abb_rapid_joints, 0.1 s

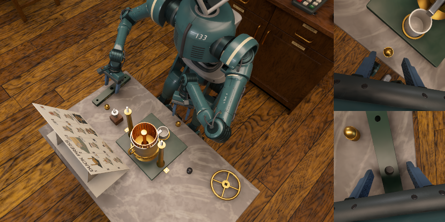R joints 6 51 -29 121 -145 78 37, 394 -273 19, 34 3 -94, 9 -100 0, 72. L joints 69 27 -115 139 -143 104 146, 261 124 58, 38 19 -91, 46 -89 1, 56. Torso joints 402. Base. Camera 782 502 1178, -38 -34 -86, -72 70 4
T_ROB_R: MoveAbsJ [5.8,51.4,-28.7,120.6,-145.0,78.1,36.9], vmax, fine, tool0;
T_ROB_R: g_MoveTo 72.0;
T_ROB_L: MoveAbsJ [68.9,26.8,-115.4,139.0,-143.2,103.7,145.6], vmax, fine, tool0;
T_ROB_L: g_MoveTo 56.5;
Set_torso [401.9];
Set_base [0.0,0.0,0.0];

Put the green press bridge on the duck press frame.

T_ROB_R: MoveAbsJ [5.6,50.6,-29.4,119.0,-145.9,76.8,36.4], vmax, fine, tool0;
T_ROB_R: g_MoveTo 33.3;
Set_base [-0.1,0.0,0.0];
